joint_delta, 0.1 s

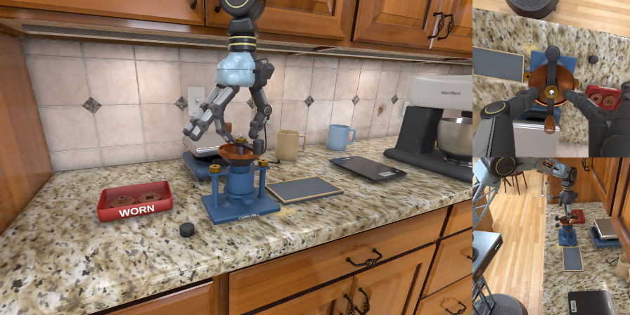R joints -11 34 44 96 -27 61 -46, 566 453 1116, 1 -1 -100, -33 94 -1, 46, tips 0 -36 176, 30 124 157, 0 33 178, -30 121 160. Torso joints 544. Camera 24 553 1234, 94 -15 -31, -16 -99 2

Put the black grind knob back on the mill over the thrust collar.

R504487507485513525490499t500500500i500500500m500500500r500503497
